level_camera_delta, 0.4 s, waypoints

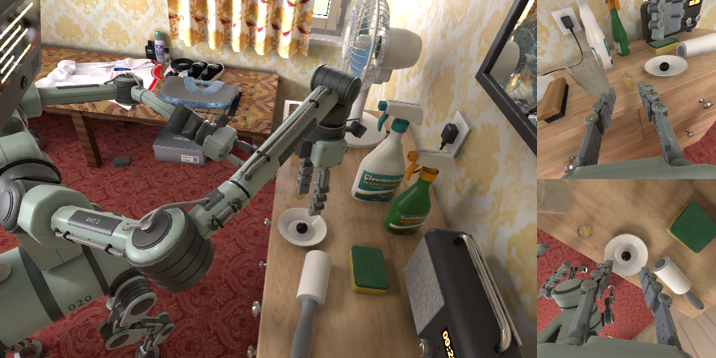R 126 493 499, 0 100 0, 29 0 -96, 50. L 46 551 642, 90 29 -33, -35 0 -94, 42. Camera 609, 6 67 74, 100 -9 0

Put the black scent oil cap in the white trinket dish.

done
